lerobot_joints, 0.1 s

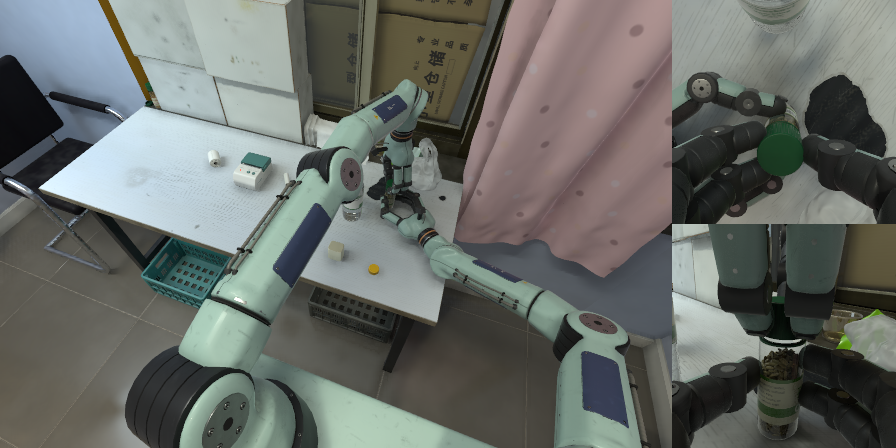R joints 30 103 53 76 100 25 -129, 799 115 53, 69 72 -7, 72 -69 0, 25, tips 0 -27 178, 15 20 177, -15 21 176. L joints -5 81 11 25 -60 95 -155, 808 126 109, 0 0 -100, 78 63 0, 22, tips 0 23 176, 15 -22 177, -15 -20 177. Torso joints 522. Camera 40 26 852, 58 22 -78, 35 -94 0
{"right_j1.pos": 30.1, "right_j2.pos": 103.0, "right_j3.pos": 52.9, "right_j4.pos": 75.9, "right_j5.pos": 100.3, "right_j6.pos": 25.2, "right_j7.pos": -128.7, "right_grip.pos": 16, "right_thumb_x.pos": 0.0, "right_thumb_y.pos": -26.9, "right_thumb_z.pos": 177.8, "right_index_x.pos": 15.2, "right_index_y.pos": 20.1, "right_index_z.pos": 176.8, "right_middle_x.pos": -15.2, "right_middle_y.pos": 20.7, "right_middle_z.pos": 175.9, "left_j1.pos": -5.0, "left_j2.pos": 80.6, "left_j3.pos": 11.3, "left_j4.pos": 25.0, "left_j5.pos": -60.2, "left_j6.pos": 94.6, "left_j7.pos": -155.2, "left_grip.pos": 14, "left_thumb_x.pos": 0.0, "left_thumb_y.pos": 22.8, "left_thumb_z.pos": 175.7, "left_index_x.pos": 15.2, "left_index_y.pos": -22.3, "left_index_z.pos": 177.1, "left_middle_x.pos": -15.2, "left_middle_y.pos": -20.3, "left_middle_z.pos": 176.6, "t1.pos": 522.2}

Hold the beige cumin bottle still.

{"right_j1.pos": 30.1, "right_j2.pos": 102.9, "right_j3.pos": 53.1, "right_j4.pos": 75.5, "right_j5.pos": 97.7, "right_j6.pos": 24.4, "right_j7.pos": -125.9, "right_grip.pos": 7, "right_thumb_x.pos": 0.0, "right_thumb_y.pos": 7.9, "right_thumb_z.pos": 161.7, "right_index_x.pos": 15.2, "right_index_y.pos": -3.3, "right_index_z.pos": 168.0, "right_middle_x.pos": -15.2, "right_middle_y.pos": -2.9, "right_middle_z.pos": 168.3, "left_j1.pos": -5.0, "left_j2.pos": 81.2, "left_j3.pos": 11.4, "left_j4.pos": 24.5, "left_j5.pos": -60.3, "left_j6.pos": 94.6, "left_j7.pos": -156.2, "left_grip.pos": 5, "left_thumb_x.pos": 0.0, "left_thumb_y.pos": -3.1, "left_thumb_z.pos": 164.5, "left_index_x.pos": 15.2, "left_index_y.pos": 1.2, "left_index_z.pos": 168.1, "left_middle_x.pos": -15.2, "left_middle_y.pos": -1.8, "left_middle_z.pos": 169.6, "t1.pos": 521.8}
